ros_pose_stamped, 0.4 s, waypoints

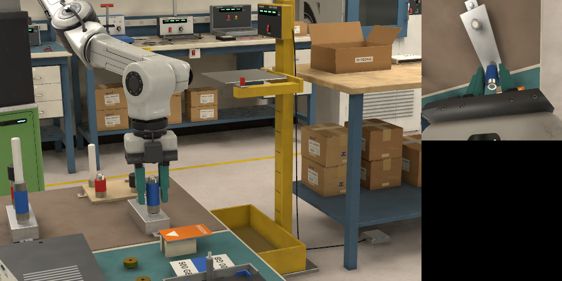R 1000 -86 929, 0 0 -100, 39 92 0, 33. Base. Camera 2048 -702 1345, -79 57 -25, 59 81 -2
pose: {position: {x: 1.0001, y: -0.0860, z: 0.9289}, orientation: {x: 0.201, y: 0.979, z: -0.001, w: 0.002}}
gripper: {position: 0.0329}
base: {forward: 0.0000, left: 0.0000, turn_left: 0.000}

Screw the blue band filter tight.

pose: {position: {x: 1.0006, y: -0.0861, z: 0.9292}, orientation: {x: -0.225, y: 0.974, z: -0.002, w: -0.001}}
base: {forward: -0.0001, left: 0.0000, turn_left: 0.000}
